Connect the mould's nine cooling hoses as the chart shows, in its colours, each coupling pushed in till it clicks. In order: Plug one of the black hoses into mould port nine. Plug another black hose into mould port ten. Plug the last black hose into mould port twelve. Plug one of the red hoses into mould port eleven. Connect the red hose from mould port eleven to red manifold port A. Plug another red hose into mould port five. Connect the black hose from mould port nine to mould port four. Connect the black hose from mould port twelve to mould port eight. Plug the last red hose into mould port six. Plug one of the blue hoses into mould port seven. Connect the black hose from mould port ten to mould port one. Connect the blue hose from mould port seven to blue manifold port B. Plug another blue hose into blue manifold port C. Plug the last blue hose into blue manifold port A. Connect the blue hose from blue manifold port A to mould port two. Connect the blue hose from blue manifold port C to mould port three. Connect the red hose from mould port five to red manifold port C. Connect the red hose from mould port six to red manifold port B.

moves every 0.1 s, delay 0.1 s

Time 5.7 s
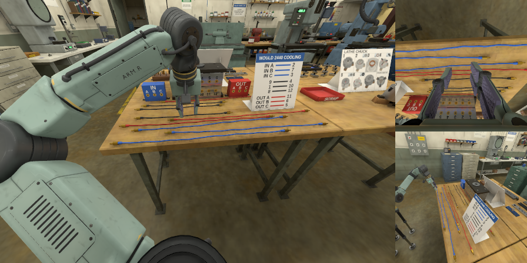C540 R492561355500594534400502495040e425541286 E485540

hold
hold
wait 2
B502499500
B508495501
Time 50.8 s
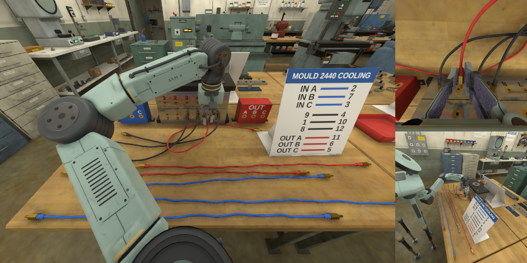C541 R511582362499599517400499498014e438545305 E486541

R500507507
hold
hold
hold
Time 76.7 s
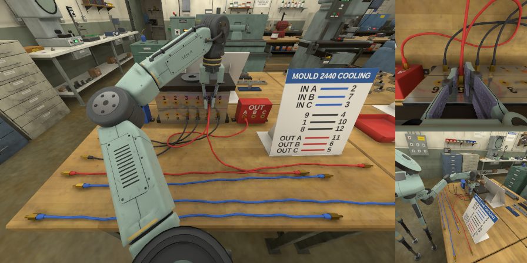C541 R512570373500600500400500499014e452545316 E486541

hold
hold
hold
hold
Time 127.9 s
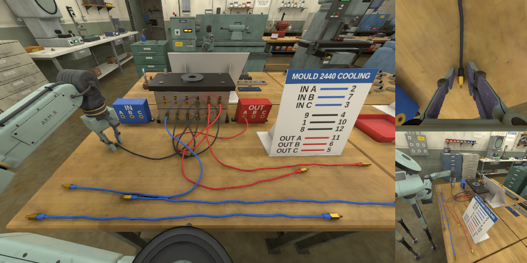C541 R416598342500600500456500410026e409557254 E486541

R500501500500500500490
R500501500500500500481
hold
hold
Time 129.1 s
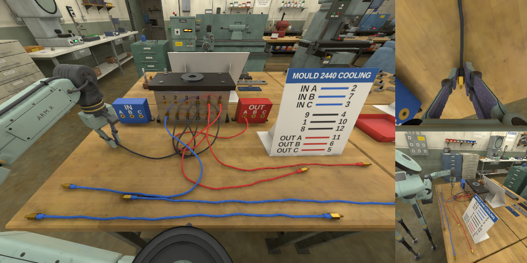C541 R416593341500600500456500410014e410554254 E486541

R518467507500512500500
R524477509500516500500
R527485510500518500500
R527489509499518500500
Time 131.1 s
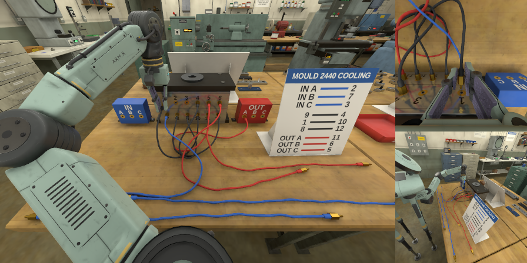C541 R464568365500600500400500500014e427544291 E486541

hold
hold
R499501503
R498502506500499501500
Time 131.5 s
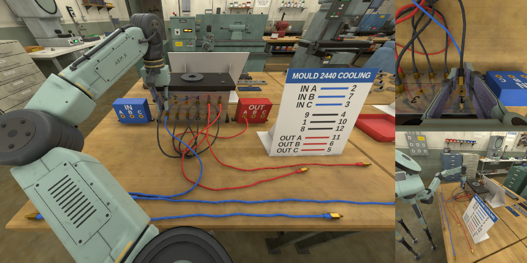C541 R464569366500600501400500500014e427544292 E486541

R498501508
R499500509
R500500509
R500500509
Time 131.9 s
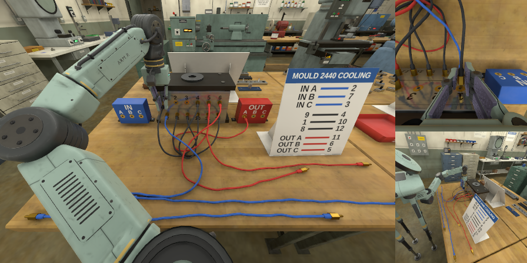C541 R463569369499600500400499499014e429545294 E486541

R499500510
R499500511
R499500511
R499500512
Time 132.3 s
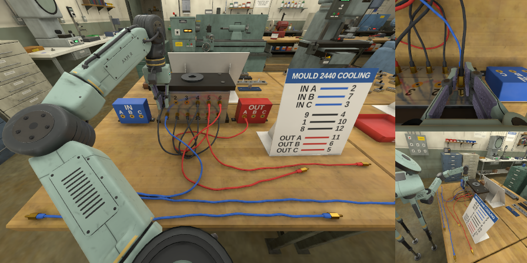C541 R463569372499600499400499499014e431545297 E486541

R499500509
hold
R499500504
R499500500
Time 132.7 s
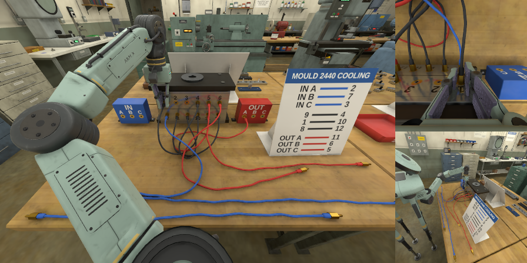C541 R463569374499600498400499499014e432545298 E486541

R499500498
R499500497
hold
hold
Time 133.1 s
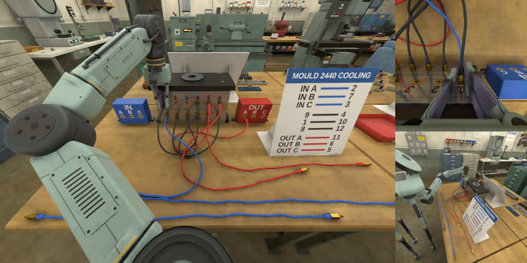C541 R463570373499600501400499499014e430545297 E486541

R500499497499500500512
hold
hold
hold
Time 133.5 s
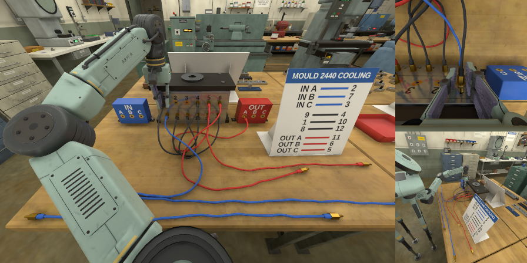C541 R463569372499600501400499499023e430545297 E486541

R500499499
R500492492e499492494
R499483484500499500500
R494478472500496500500
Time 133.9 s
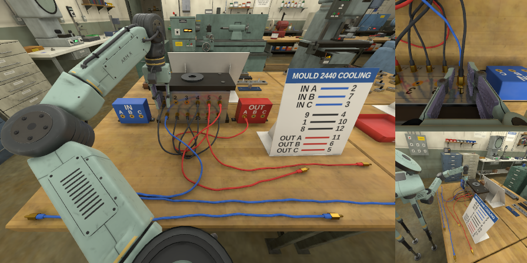C541 R463568371499600500400499499026e430544295 E486541

R488479464500492500500
R480489464500487499500
R475500467499484499500e481499465
R473508470499482500500e482501464
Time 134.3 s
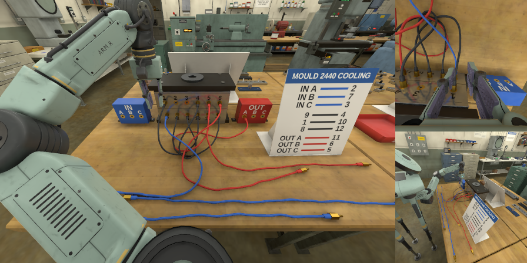C541 R459561358499600501401500487026e424541284 E486541

R473510471499482500500e484503465
R473510471499482499500
R473509471499481499500
R473509471500482500500
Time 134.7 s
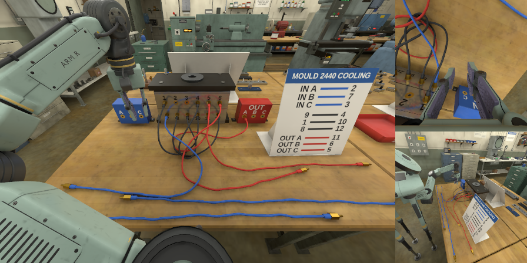C541 R447564345500600501408500462026e417542269 E486541

R473509471500482500500
R474510472499482500500e493504465
R473510472499482500500e496501464
R473509471499482500500e499499462
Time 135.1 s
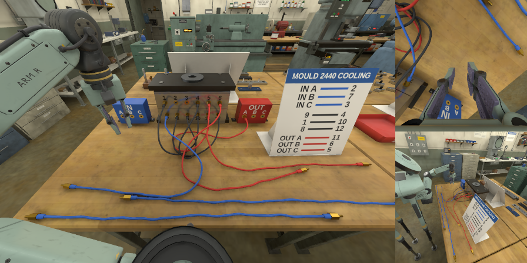C541 R436568332500600501421500438026e413545253 E486541

R473509471499482500500e504492458
R473509471500482500500e505493460
R473509471500481500500e504499463
R473510471500481500500e503505467
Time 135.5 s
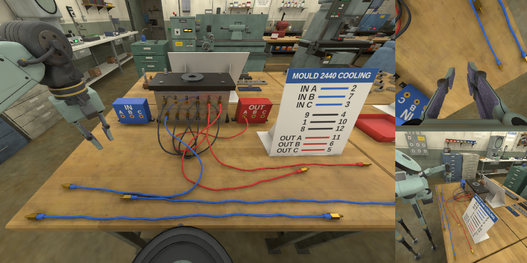C541 R424572320500600500441500420026e414543236 E486541

R474510472499482500500e503506471
R473509471499482500500e505505471
R473509471500482500500e506505471
R474511472500482500500e506506472
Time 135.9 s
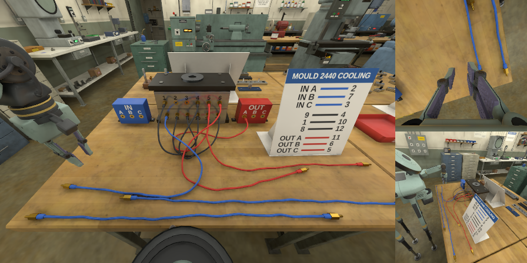C541 R413576308500600500465500406026e415545223 E486541

R477514475500484500500e505507477
R484519483500490500500e503509483
R493521492500495500500
R498514498
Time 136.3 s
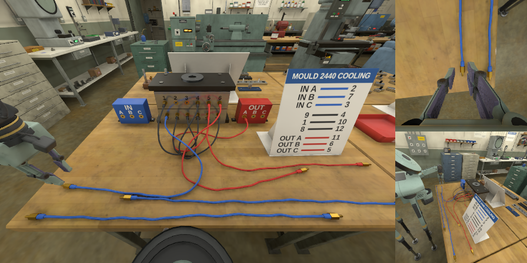C541 R404583297501600501486501401026e417549212 E486541

hold
hold
hold
R500508501
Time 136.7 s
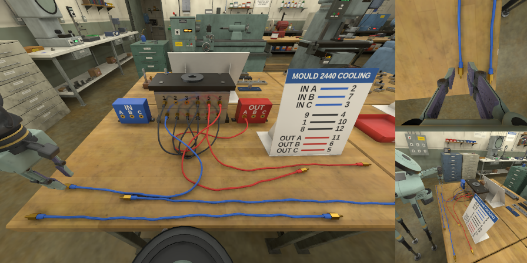C541 R403586297500600500488500401026e417551211 E486541

R500517501
R500521500
R500521500
R500516500
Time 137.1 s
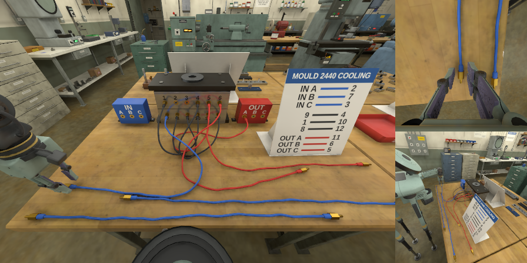C541 R403593297500600500488500401026e416554210 E486541

R500512500
R500507500
hold
R500501500500501500474
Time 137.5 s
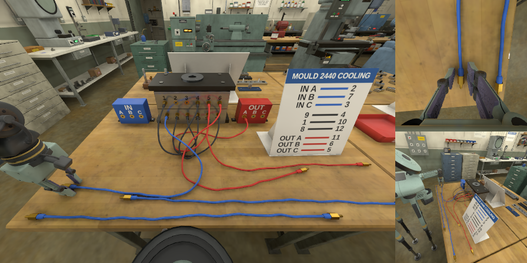C541 R403597297500600500488500401026e416557210 E486541

hold
R500501500500500500500
R500501501
Re501496500
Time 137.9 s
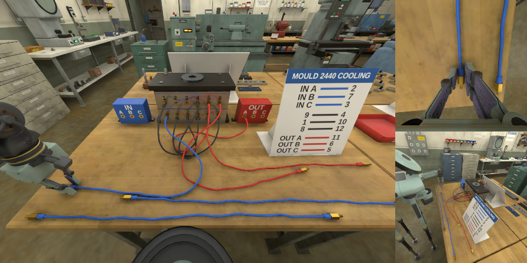C541 R403597297500600500488500401015e416557210 E486541

hold
hold
hold
hold
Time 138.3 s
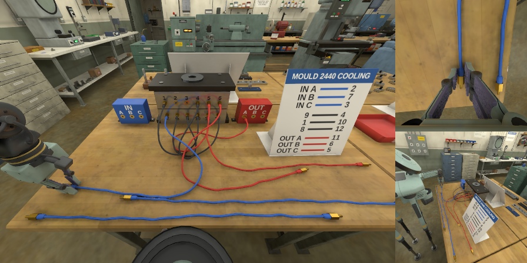C541 R403598297500600500488500401014e416556210 E486541

hold
R500488500
R500474502500501500500
R503464509500506500500
R505462516500511500500
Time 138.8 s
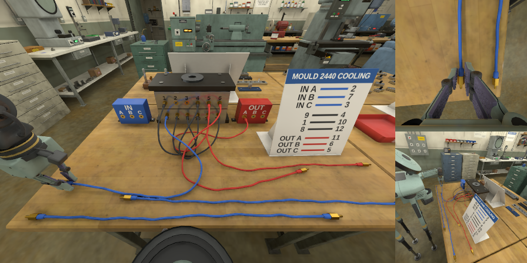C541 R403591298500600500486500401014e416554211 E486541

R507474523499515500500e496486526
R508487527499518500500e494492528
R509496529500519500500e493498528
R509497529501520500500
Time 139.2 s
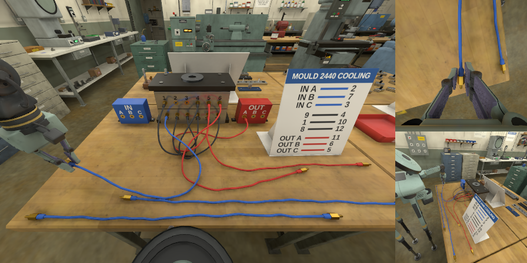C541 R406581308500600499463500407014e414549221 E486541

R509497529501520500500
R509496529500520500500
R509496530500520501500
R508497529500519501500e499498528
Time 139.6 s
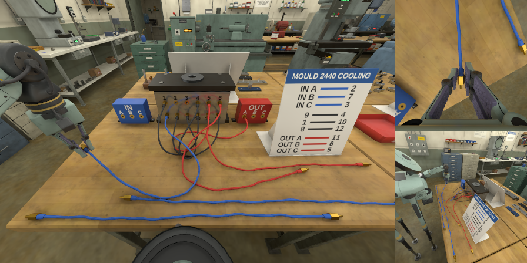C541 R410579320500600499437500422014e411549234 E486541

R509497528501519500500
R509496528501519500500
R509496529500519500500
R509497529500519500500
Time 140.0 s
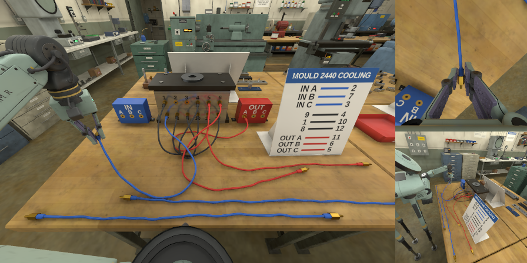C541 R414577333500600500418500443014e411549247 E486541

R509497529501519500500e504497529
R508496529501519501500
R509496529500520501500
R509497529500519500500
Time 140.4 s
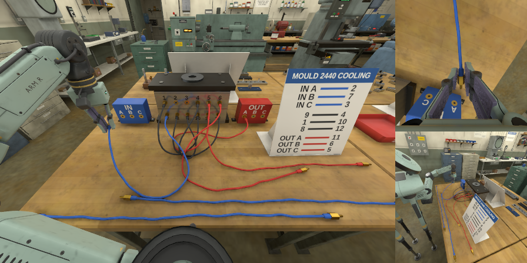C541 R417576345500600500405500469014e412548260 E486541

R509501530501519500500
R508506530501517500500
R506515528500512500500
R503522525500508500500e505506518
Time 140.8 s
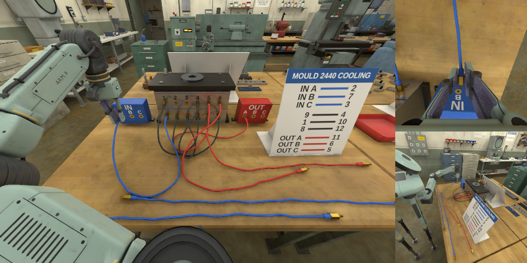C541 R421577358500600500400500495014e415550273 E486541

R501525519e503502509
R501522514501501501500e502499504
R500513507e501498502
R500504502
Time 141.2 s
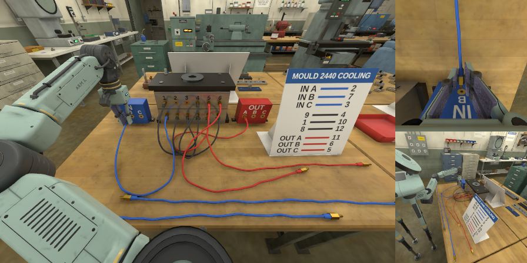C541 R422587366500600499400500500014e417552279 E486541

hold
hold
R499501504
R498502508
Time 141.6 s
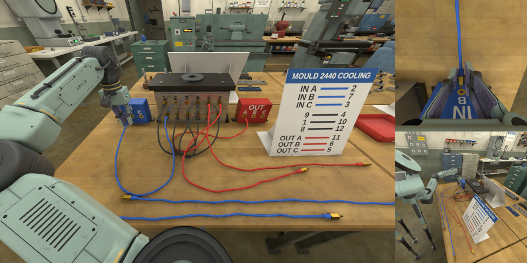C541 R422587366500600500400500500014e417551279 E486541

R498502510
R499500509
R500499509
R500500509
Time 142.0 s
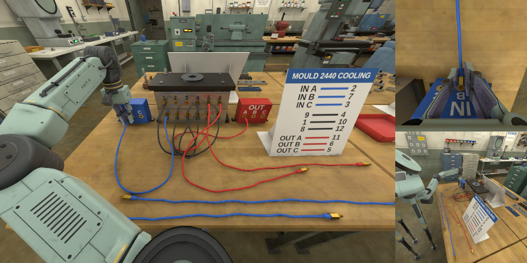C541 R421588369500600499400500500014e419552283 E486541

R500500511
R500500510
R500500511
R500500513
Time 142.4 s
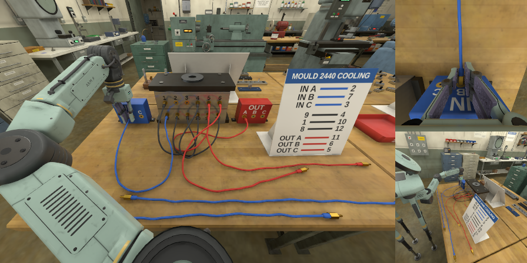C541 R421588372500600498400500500014e420552287 E486541

hold
hold
R499500504
R499500501
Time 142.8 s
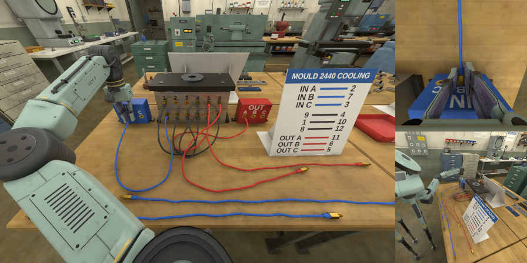C541 R421588373500600498400500500014e421552288 E486541

R500500500
R500500499
hold
hold
